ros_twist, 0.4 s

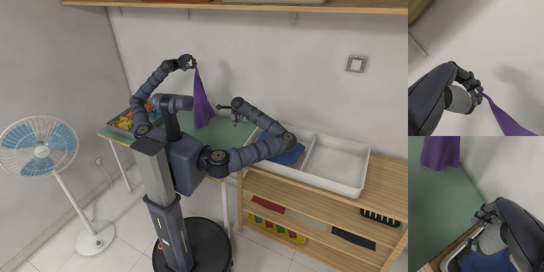R 480 -89 1003, 0 0 -100, 87 49 0, 32, tips 15 24 124, 21 70 125, 4 70 125, -12 71 121, -28 72 109. L 604 258 1261, 67 -4 -74, -74 5 -67, 0, tips 15 -42 122, 23 -56 125, 6 -50 123, -10 -43 56, -22 -42 51. Base. Camera -640 -687 1880, 64 48 -60, 54 -84 -9

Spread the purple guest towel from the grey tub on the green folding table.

right_twist: {linear: {x: 0.000, y: 0.000, z: 0.000}, angular: {x: 0.00, y: 0.00, z: 0.00}}
right_gripper: {position: 0.032}
right_thumb: {thumb_x: 0.000, thumb_y: 0.000, thumb_z: 0.000}
right_index: {index_x: 0.000, index_y: 0.000, index_z: 0.000}
right_middle: {middle_x: 0.000, middle_y: 0.000, middle_z: 0.000}
right_ring: {ring_x: 0.000, ring_y: 0.000, ring_z: 0.000}
right_little: {little_x: 0.000, little_y: 0.000, little_z: 0.000}
left_twist: {linear: {x: 0.000, y: 0.000, z: 0.000}, angular: {x: 0.00, y: 0.00, z: 0.00}}
left_gripper: {position: 0.000}
left_thumb: {thumb_x: 0.000, thumb_y: 0.000, thumb_z: 0.000}
left_index: {index_x: 0.000, index_y: 0.000, index_z: 0.000}
left_middle: {middle_x: 0.000, middle_y: 0.000, middle_z: 0.000}
left_ring: {ring_x: 0.000, ring_y: 0.000, ring_z: 0.000}
left_little: {little_x: 0.000, little_y: 0.000, little_z: 0.000}
cmd_vel: {linear: {x: 0.000, y: 0.000}, angular: {z: 0.000}}
